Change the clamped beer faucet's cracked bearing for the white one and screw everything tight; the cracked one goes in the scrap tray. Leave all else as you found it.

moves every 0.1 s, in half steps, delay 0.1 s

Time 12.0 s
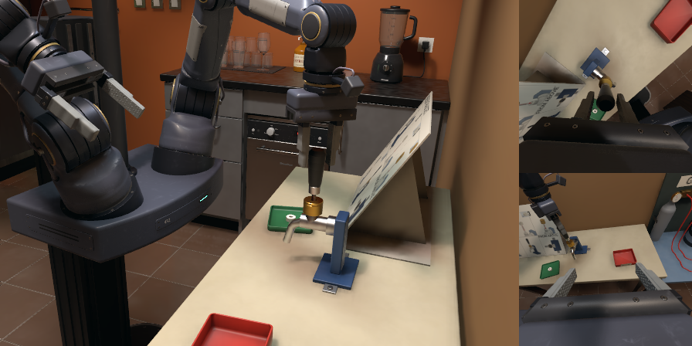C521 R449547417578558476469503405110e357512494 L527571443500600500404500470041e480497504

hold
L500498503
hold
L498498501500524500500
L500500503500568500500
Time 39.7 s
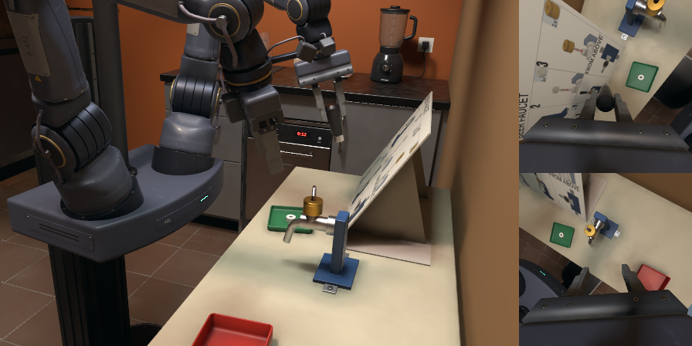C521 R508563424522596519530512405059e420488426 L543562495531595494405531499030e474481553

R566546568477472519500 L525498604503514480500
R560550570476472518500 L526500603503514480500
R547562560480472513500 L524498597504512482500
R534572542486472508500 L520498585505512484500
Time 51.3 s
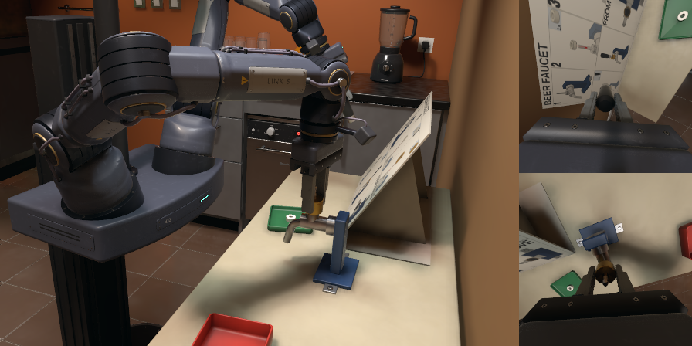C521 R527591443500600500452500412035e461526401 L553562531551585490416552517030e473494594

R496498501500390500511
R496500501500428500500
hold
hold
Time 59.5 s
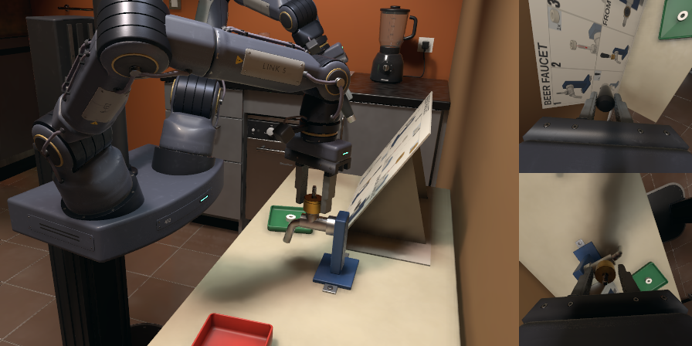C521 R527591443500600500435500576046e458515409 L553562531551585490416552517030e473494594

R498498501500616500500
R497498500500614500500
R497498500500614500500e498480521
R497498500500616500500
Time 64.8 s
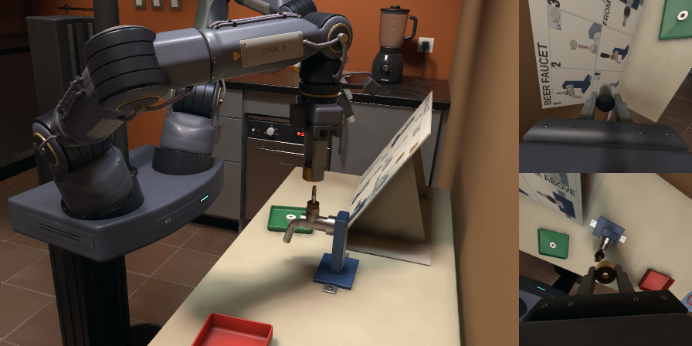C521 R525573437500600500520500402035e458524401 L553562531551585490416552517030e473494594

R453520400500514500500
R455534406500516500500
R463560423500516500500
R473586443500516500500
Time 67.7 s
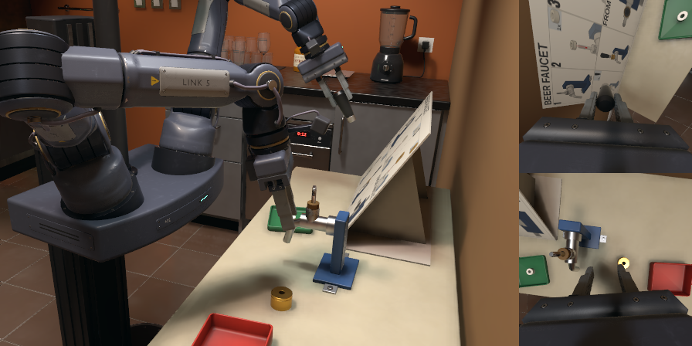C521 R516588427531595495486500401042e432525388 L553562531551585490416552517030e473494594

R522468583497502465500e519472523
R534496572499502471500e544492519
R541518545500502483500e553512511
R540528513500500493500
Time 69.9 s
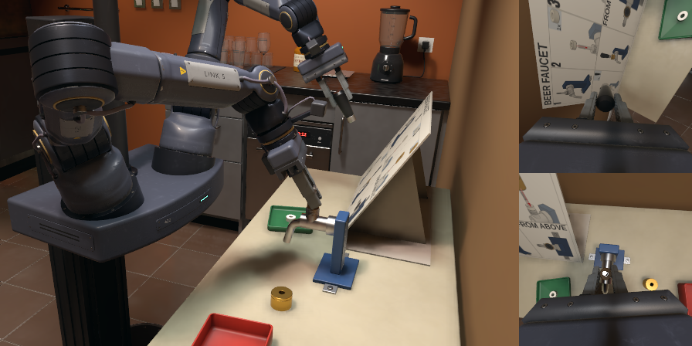C521 R529589442552585492485500401020e443523393 L553562531551585490416552517030e473494594

R498460501
R498456501
R497454500e491488504
R498456497
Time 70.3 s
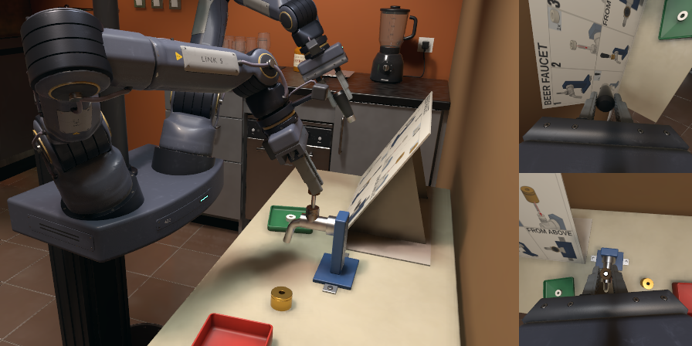C521 R529581443553585492485500401020e441520395 L553562531551585490416552517030e473494594

R491458484500504500500
R481460467501508502500
R465478439501516502500
R452500416501520502500e429494485
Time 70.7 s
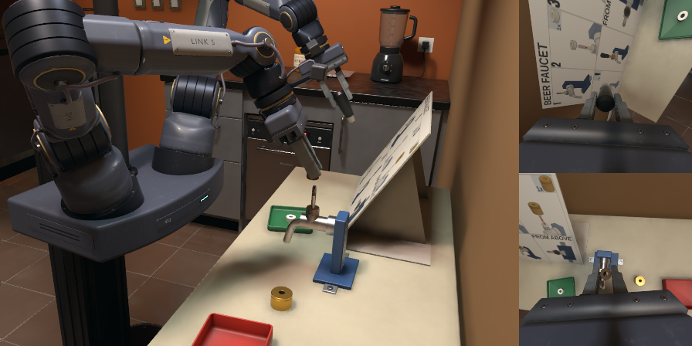C521 R526572438552585490481501402020e437517395 L553562531551585490416552517030e473494594

R448514407500522503500e425500483
R447516402501524504500e424500489
R447520405500524503500e428498494
R447526405500526503500e429500495
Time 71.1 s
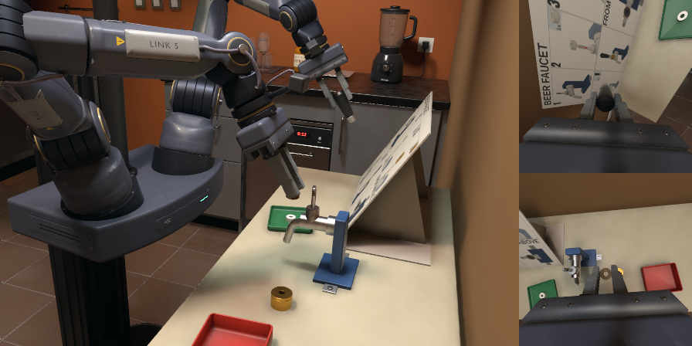C521 R516575419548586483465501406020e421516392 L553562531551585490416552517030e473494594

R449538408500526500500e440502497
R451548414500526500500e450508497
R455558419497524500500e462514493
R458568427497524500500e473520490
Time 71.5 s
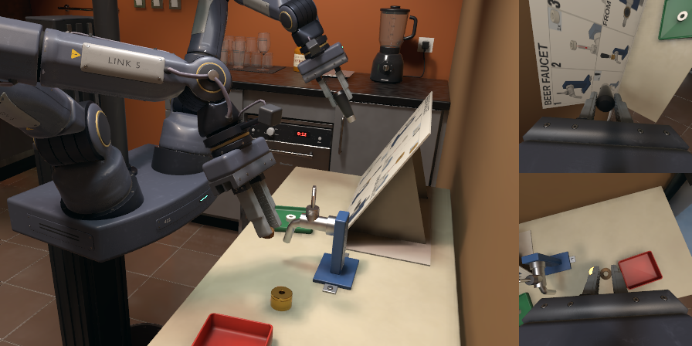C521 R505584400543586474449500414020e408516392 L553562531551585490416552517030e473494594

R462572431499524498500e480524487
R461578434499524498500e484530482
R465572439499522498500e489534481
R467566445499520498500e490534483
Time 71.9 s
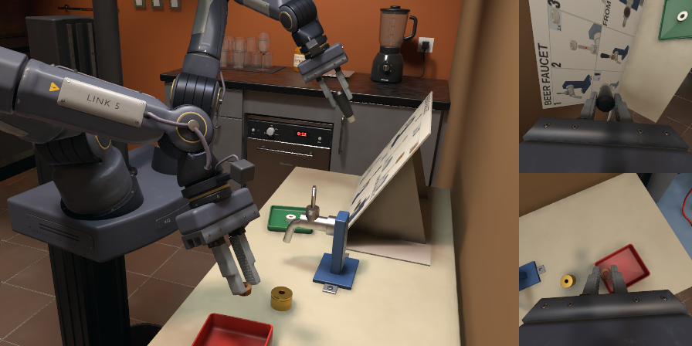C521 R497599386539586467435500424020e403521389 L553562531551585490416552517030e473494594

R473550457498516497500e493530488
R481534471496512498500e494522489
R490518487
R495506496500502500500
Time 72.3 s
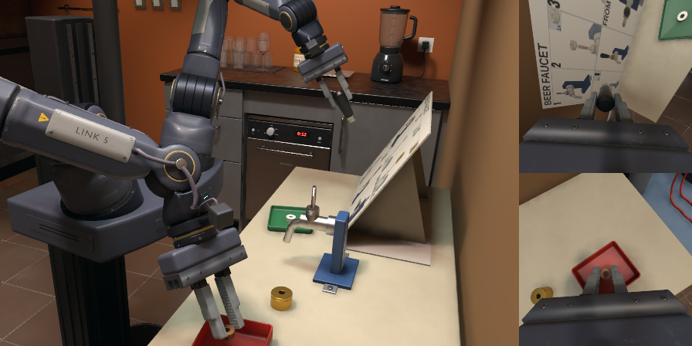C521 R493609378537585462427500431020e401528386 L553562531551585490416552517030e473494594

R498498501
hold
R498500501
R500512500
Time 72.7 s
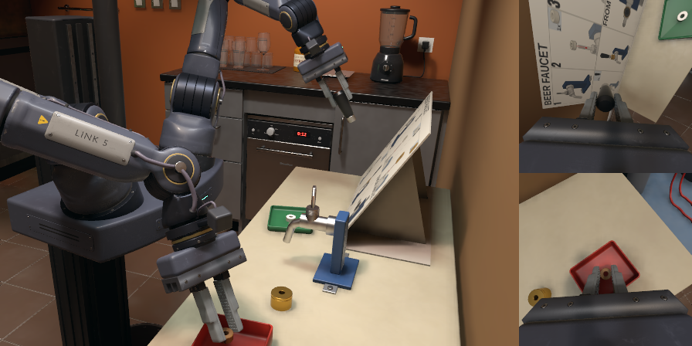C521 R492610378536585462427500431020e401528386 L553562531551585490416552517030e473494594

R501526502
R502532503
R501532502
R501526502
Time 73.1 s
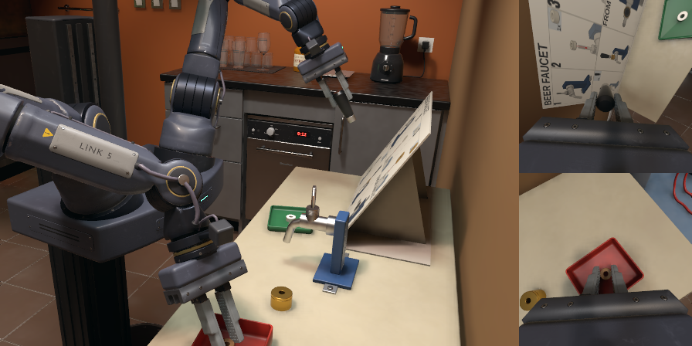C521 R493615378536585462427500431020e402531384 L553562531551585490416552517030e473494594

R500520500500500500520
R498510501
hold
hold
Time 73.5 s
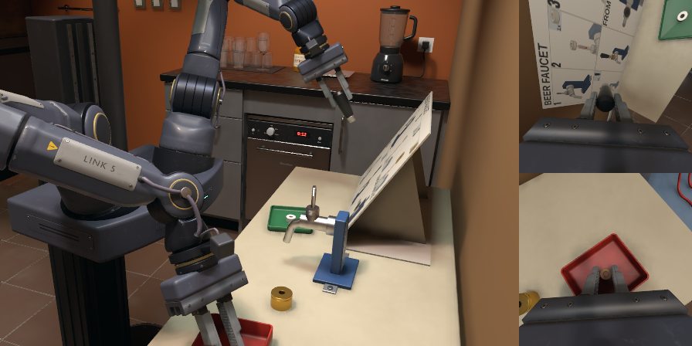C521 R493619378536585462427500431030e404535383 L553562531551585490416552517030e473494594

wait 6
R500498503
hold
hold
hold
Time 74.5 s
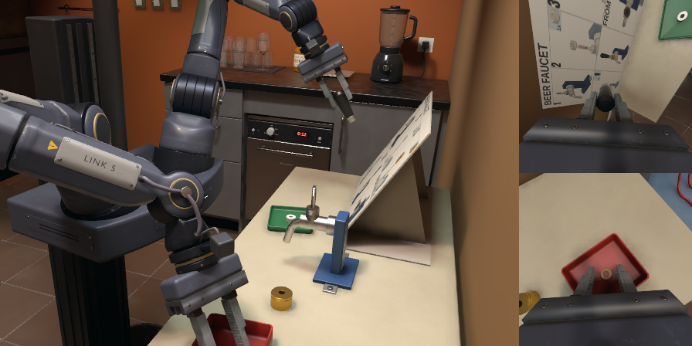C521 R493619378536585462427500431040e404534383 L553562531551585490416552517030e473494594

R500478503e495490504
R500454503e492472513
R499432516500496500500e491452524
R499426533501492502500e493444530
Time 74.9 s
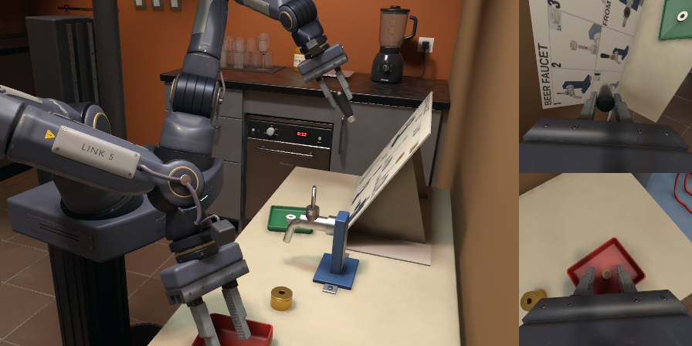C521 R493613378536585462427500431040e403532384 L553562531551585490416552517030e473493594

R503444568501484504500e502456523
R505474594502476506500e516476511
R507492610504472505500e525488504
R506492615504470505503e531490502
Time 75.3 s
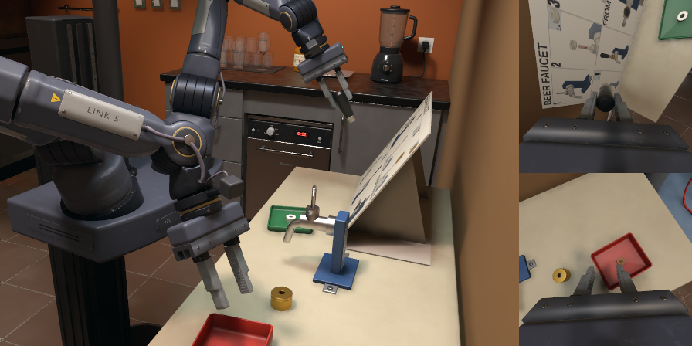C521 R495604393539586468437499422040e403523388 L553562531551585490416552517030e473494594

R505494614504470505500e538494501
R505494611502470503500e544496499
R506494612502470503500e552500499
R506494612504472502500e560504500
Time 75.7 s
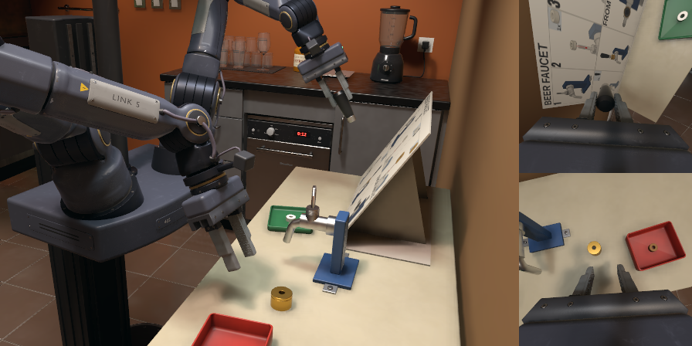C521 R496603416542588478455499411043e411521388 L553562531551585490416552517030e473493594

R510496614503470500500e571506502
R513496612503470500500e581508505
R518498611503470500500e590512510
R522498611502470499500e598516517
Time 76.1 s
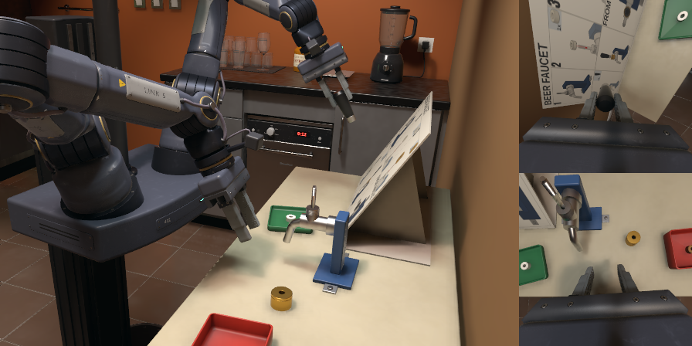C521 R500602439545589488475500403043e425522389 L553562531551585490416552517030e473494594

R528500609500470497500e602518524
R533500605502470496500e599520533
R542502603502470496500e597524537
R547504600502470496500e594528543
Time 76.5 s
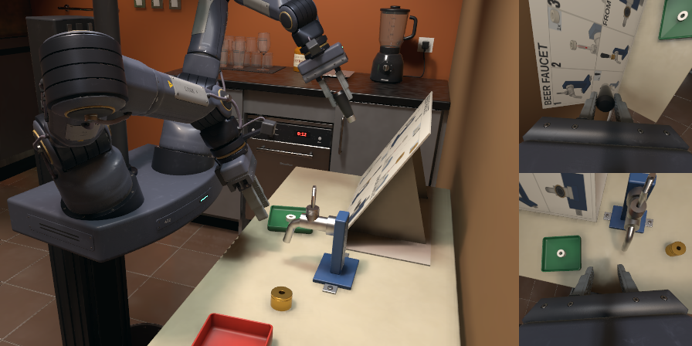C521 R507602461548588499496501400043e446526393 L553562531551585490416552517030e473494594

R553506598501470494500e590530548
R554508597500470493500e584530550
R550512587500474493500e573532548
R542518573501478494500e559532543
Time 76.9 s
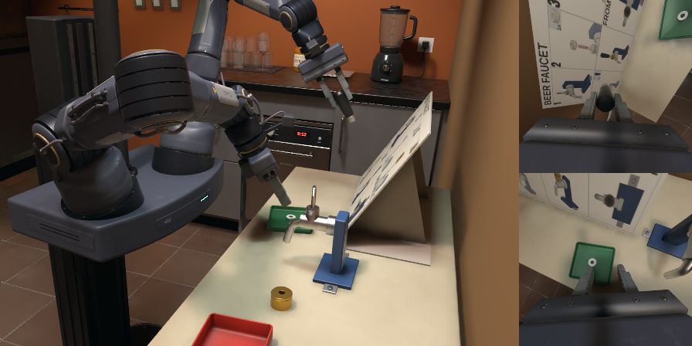C521 R518604481550586509517500401043e466531403 L553562531551585490416552517030e473494594

R527528547501486494500
R510532520
R501522504502498499500
R498508501502498499500
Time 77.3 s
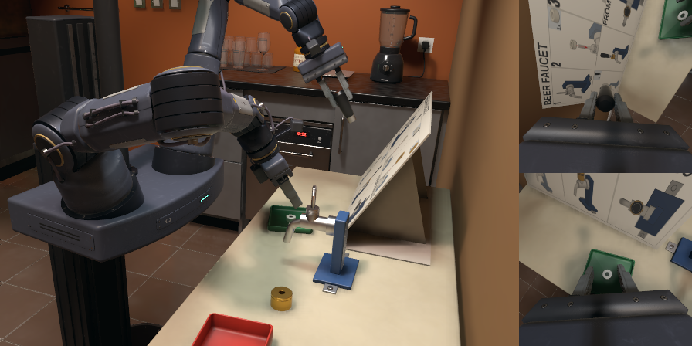C521 R523610490551585513525500403043e475537409 L553562531551585490416552517030e473494594

hold
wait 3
R498498497
hold
hold
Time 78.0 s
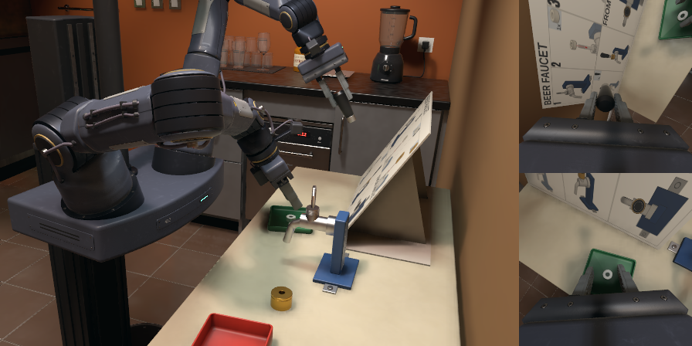C521 R523610490551585514526500403043e475538409 L553562531551585490416552517030e473494594

hold
R499512498
R499524498
R499532498
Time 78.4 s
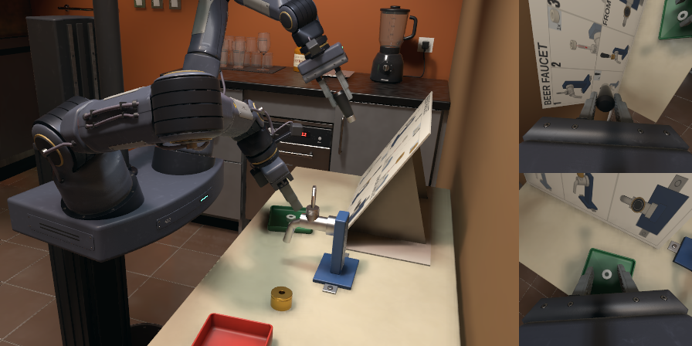C521 R523612489551585514526500403043e475538409 L553562531551585490416552517030e473494594

R497528500e510526503
R497524500e507524500
R497520500e506518501
R497512500e504510502
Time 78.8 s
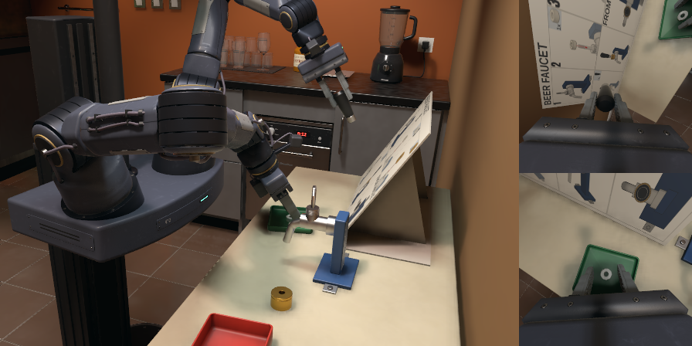C521 R523618489551585514526500403043e477543409 L553562531551585490416552517030e473494594

Re502506499
hold
R497498500500500500468
hold
hold
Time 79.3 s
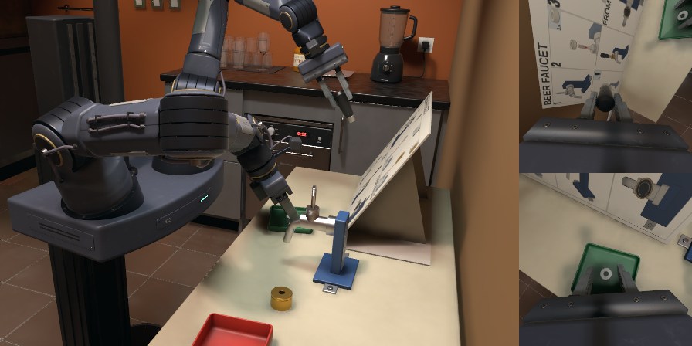C521 R523619489551585514526500403043e478544409 L553562531551585490416552517030e473494594

hold
hold
hold
hold
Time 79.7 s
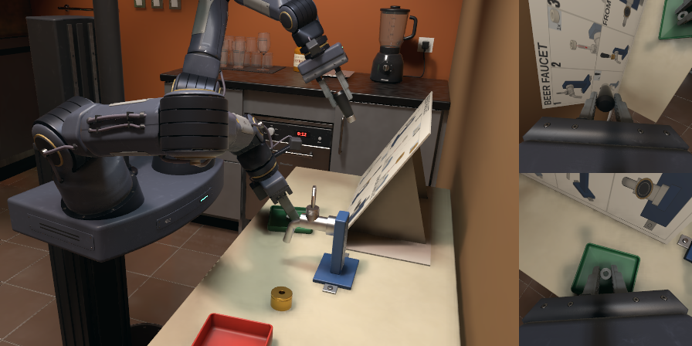C521 R523619489551585514526500403020e478544409 L553562531551585490416552517030e473494594

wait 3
R499478498
R499454498
R499428496500502500500e476450495
R500414487500504500500e468446491
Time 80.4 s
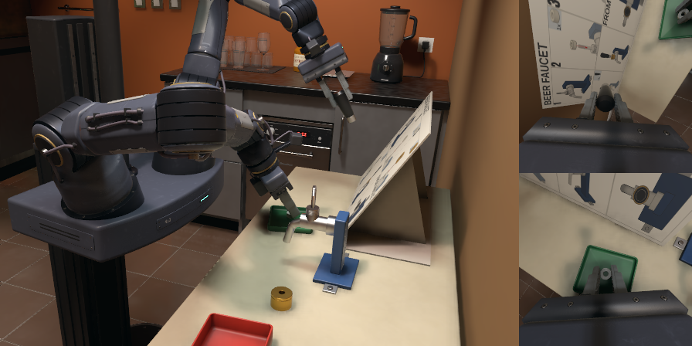C521 R523615489551585514526500403019e476541409 L553562531551585490416552517030e473494594

R502406469498510501500e457444482
R504404452498516501500e447442479
R507408442501520502500e441448477
R508410437500520500500e439452478
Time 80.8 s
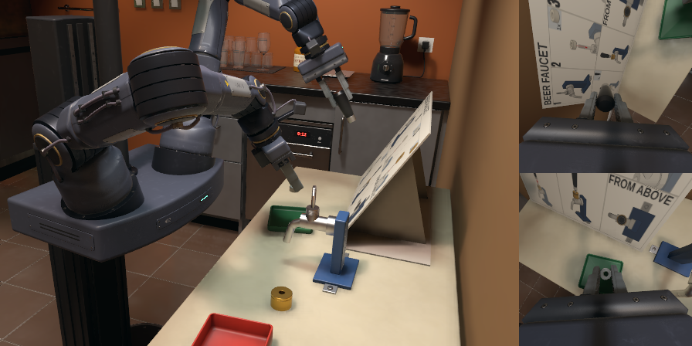C521 R524596483552585510519500402019e468529406 L553562531551585490416552517030e473494594

R508416430498522501500e439458478
R509424421498522501500e439466478
R512444409500524500500e440480472
R512466402499524498500e443490470
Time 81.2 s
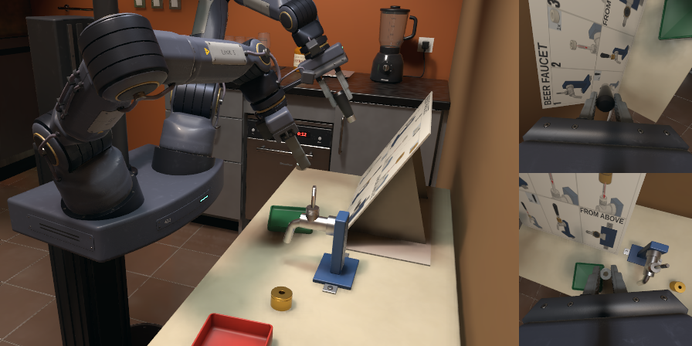C521 R526579469552585502504500400019e455520401 L553562531551585490416552517030e473494594

R511488400499522498500e449498471
R510502410499518498500e458506474
R508508430499514498500e470508480
R506506448499510498500
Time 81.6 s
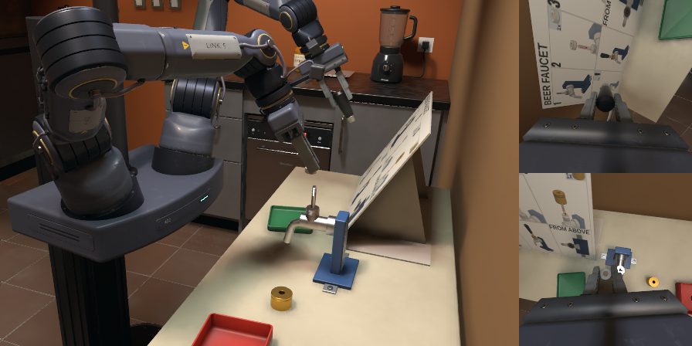C521 R528575450552585494489500401019e444520396 L553562531551585490416552517030e473494594

R503502473
R498500491500502500500
hold
hold
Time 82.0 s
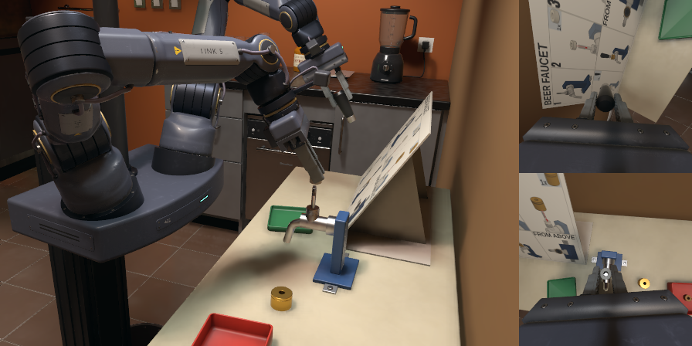C521 R529576442552585492485500401019e441521394 L553562531551585490416552517030e473494594

R498500501
hold
R500500503
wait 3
R496504501
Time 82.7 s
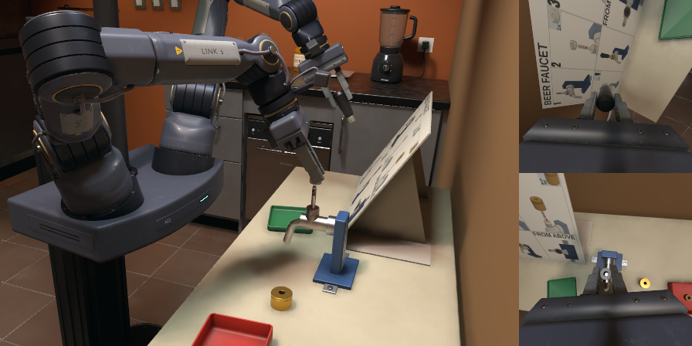C521 R529577443552585492485500401019e442521394 L553562531551585490416552517030e473494594

R496510501
R497514500
R497516500
R497522500
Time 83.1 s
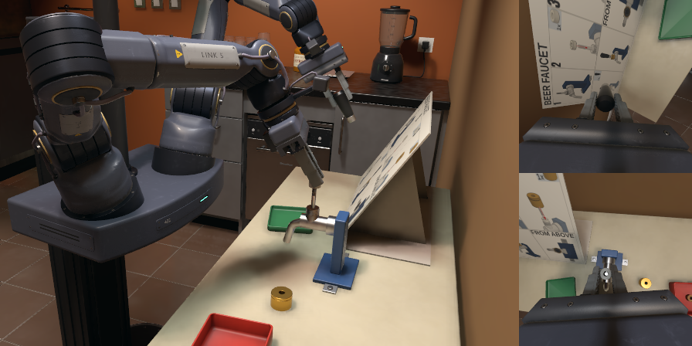C521 R529579443552585492485500401019e442521394 L553562531551585490416552517030e473494594

R498528501
R498532501
R498530501e510518493
R498528501
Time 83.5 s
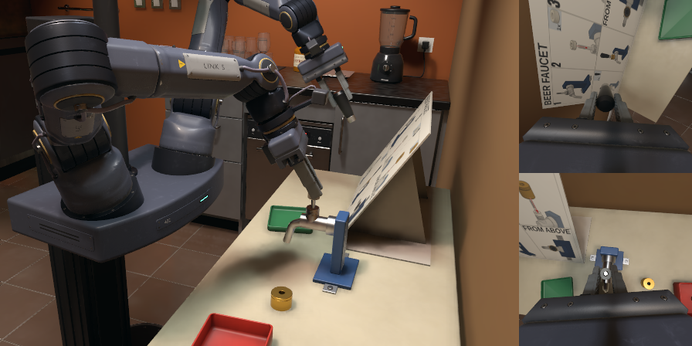C521 R529585443552585492485500401019e443523393 L553562531551585490416552517030e473494594

R498522501502500499524
hold
hold
hold
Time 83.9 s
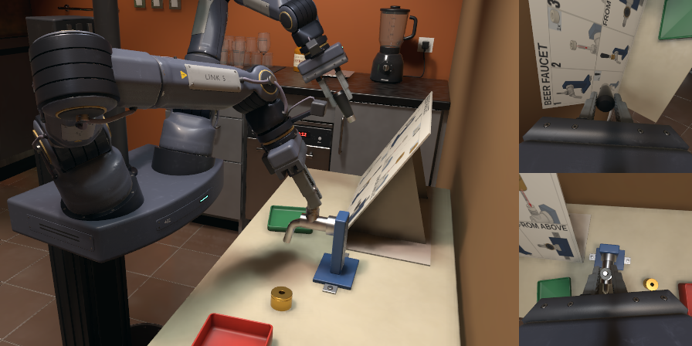C521 R529589443553585492485500401019e444525392 L553562531551585490416552517030e473494594

hold
R497500500
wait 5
R497496500
hold
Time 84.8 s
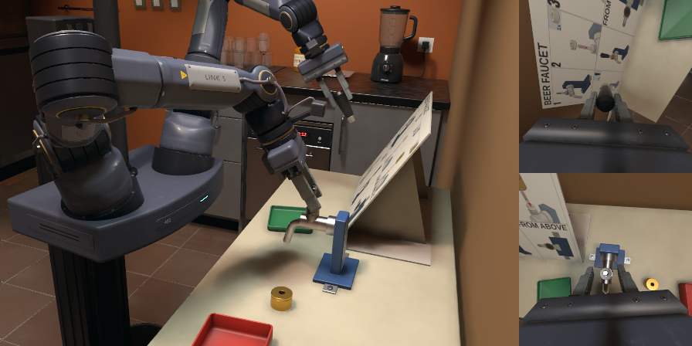C521 R529589443553585492485500401043e444526392 L553562531551585490416552517030e473494594

hold
hold
R484486502
R467474502498500501500
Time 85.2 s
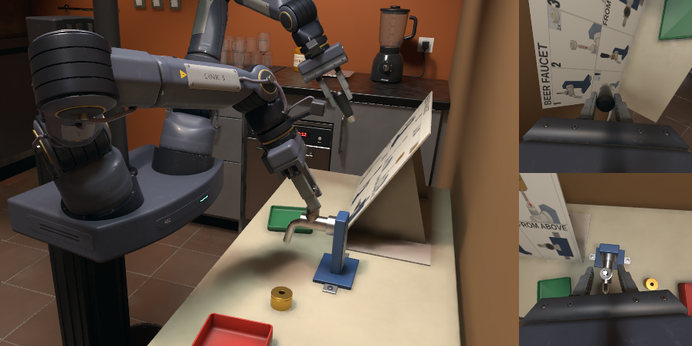C521 R529588443553585492485500401043e444525392 L553562531551585490416552517030e473494594

R448464494499500506500
R442466476500500510512e441480491
R454486445501498519500e446502481
R474516417503498528500e465524473
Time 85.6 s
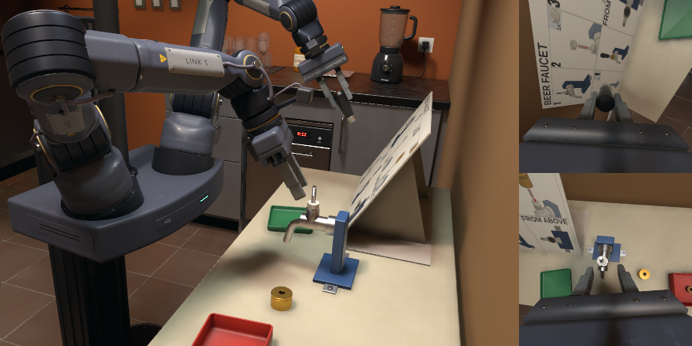C521 R520582441550586492484500401043e435520392 L553562531551585490416552517030e473494594

R485540409505496534500e488538474
R486554414505496536500e505542479
R485568429503496538500e522546483
R487580442502498536500e535550487
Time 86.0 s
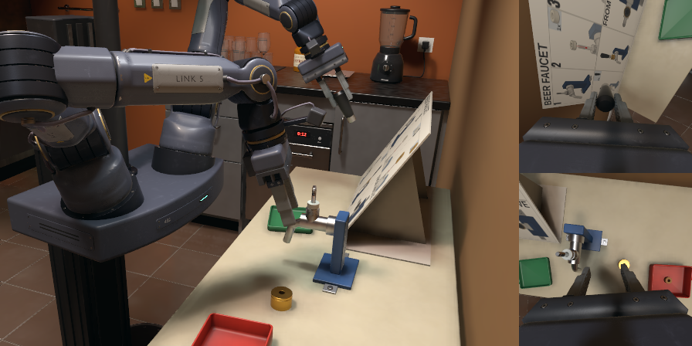C521 R516589424530595496487500401055e431527387 L553562531551585490416552517030e473493594

R489584458504498532500
R490580470503498528500
R492562479501498522500
R495544486501498514500
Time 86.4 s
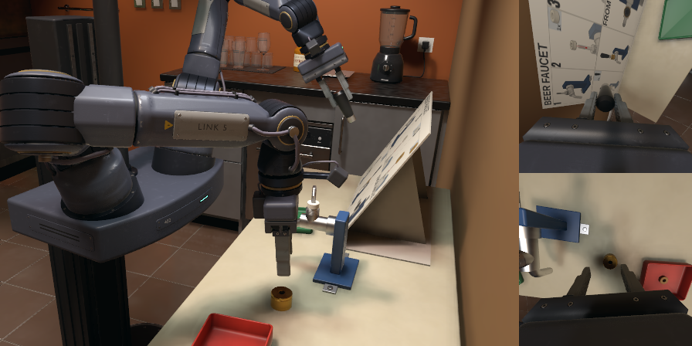C521 R513606414507600500489500401055e438537385 L553562531551585490416552517030e473494594

R495520494
R496506498
hold
hold
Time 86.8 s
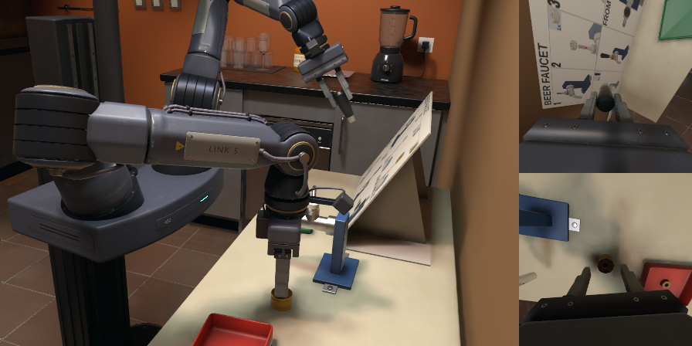C521 R512612412500600500490500401055e440540384 L553562531551585490416552517030e473494594

R498512501
R498524501
R498532501e509526496
R498530501
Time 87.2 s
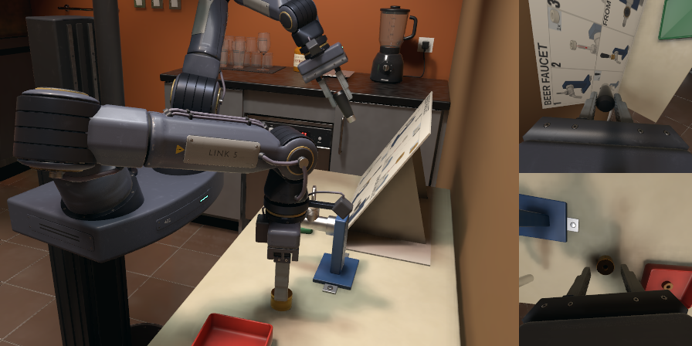C521 R512614412500600500490500401055e441541384 L553562531551585490416552517030e473494594

R498526501500500500500
R498522501
hold
hold
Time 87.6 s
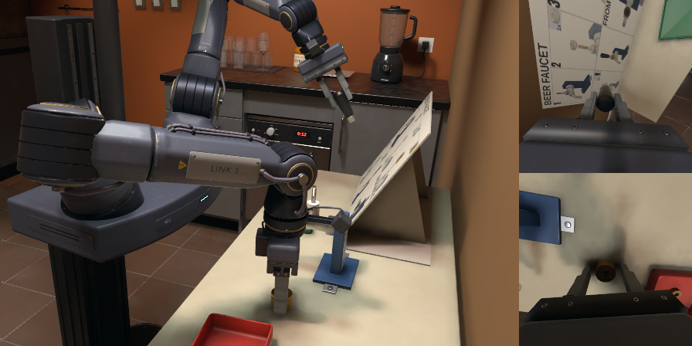C521 R513620412500600500490500401055e442545383 L553562531551585490416552517030e473494594

hold
R498500501500500500470
hold
hold
hold
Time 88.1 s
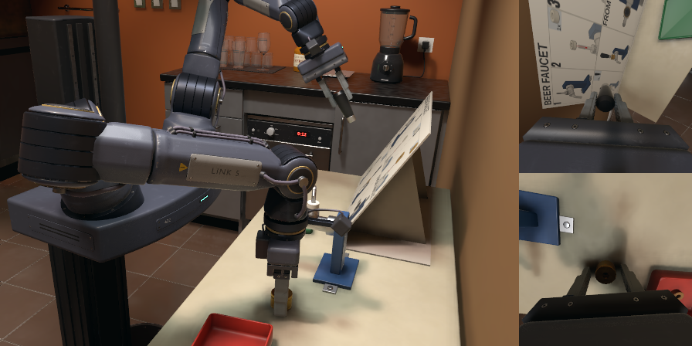C521 R513621412500600500490500401055e442545383 L553562531551585490416552517030e473494594

hold
hold
hold
hold
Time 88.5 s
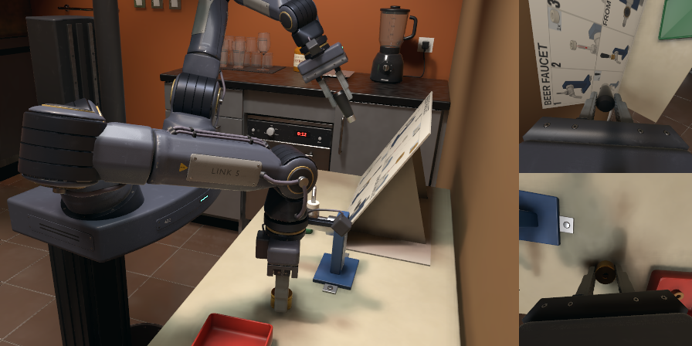C521 R513621412500600500490500401035e442545383 L553562531551585490416552517030e473494594

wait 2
R497476500500498500500
R497452500500496500500
R500424500500494500500
R500408503500492500500e490460510
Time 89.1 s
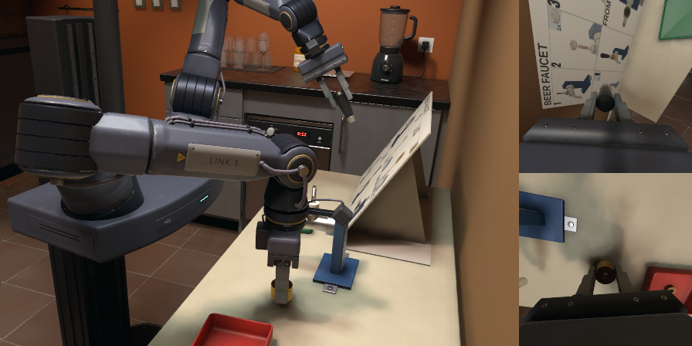C521 R512615412500600500492500400035e441542384 L553562531551585490416552517030e473494594

R498396501500490500500e488458511
R498390501500490500500e491454514
R501390504500490500500e497452520
R505394514500490500500e507458522
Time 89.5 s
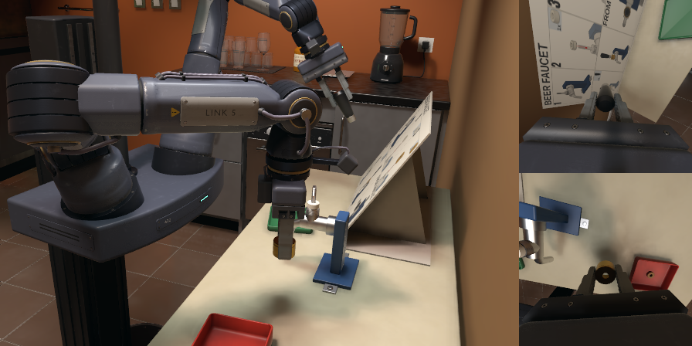C521 R513593412500600500498500400035e438533386 L553562531551585490416552517030e473494594

R513406535500488500500e522466526
R524422559500486500500
R535454581498488501500
R541482592498490501500
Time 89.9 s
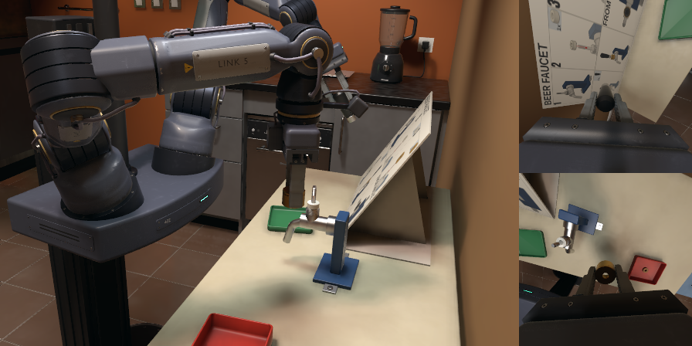C521 R517576421500600500507500400035e442526391 L553562531551585490416552517030e473494594

R539502593500490500500e571508535
R535508584502492499500e564514532
R526510565502494499500
R517510547500496500500
